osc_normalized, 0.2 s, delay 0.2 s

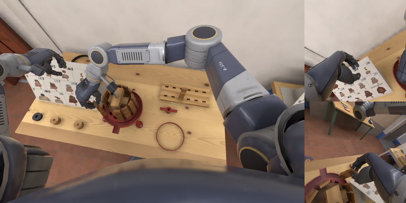R 350 222 270, -2 2 -100, -49 87 3, 5, tips 15 39 123, 24 58 125, 6 58 125, -10 42 56, -22 42 51. L 474 340 358, 17 -4 -98, -96 20 -18, 18, tips 15 -30 125, 24 -63 126, 6 -63 126, -10 -41 66, -22 -39 60. Base. Head -5 65. Camera 95 -3 796, 42 -4 -91, -9 -100 0

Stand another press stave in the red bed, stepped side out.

[0.015, -0.032, -0.034, 0.000, 0.000, 0.000, 1.00, 0.000, 0.000, 0.000, 0.000, 0.000, 0.000, 0.000, 0.000, 0.000, 0.002, 0.007, -0.007, 0.000, 0.000, 0.000, 0.001, 0.002, -0.001, 0.000, 0.000, 0.000, 0.62, 0.000, 0.000, 0.000, 0.000, 0.000, 0.000, 0.000, 0.000, 0.000, 0.000, 0.000, 0.000, 0.000, 0.000, 0.000, 0.000, 0.000, 0.000, 0.000, 0.000]
